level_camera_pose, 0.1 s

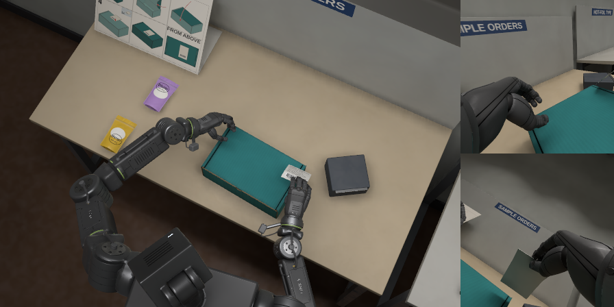R 142 1722 535, 10 55 83, 21 -83 52, 0, tips 13 35 104, 17 44 105, 3 43 105, -10 43 101, -23 41 91. L -50 1765 703, 58 80 -18, -62 29 -73, 24, tips 13 -21 104, 17 -58 105, 3 -58 105, -10 -59 102, -23 -60 92. Base. Camera 1927, -2 94 34, 100 3 0
R536931384510555583521417552000t500500500i500500500m500500500r500500500l500500500 L488941426558580482438529427024t500500500i500500500m500500500r500500500l500500500 B500500500

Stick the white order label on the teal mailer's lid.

R520931393518556581525418551000t501510496i500492497m500495498 L487941426558580482438529427024l500499500
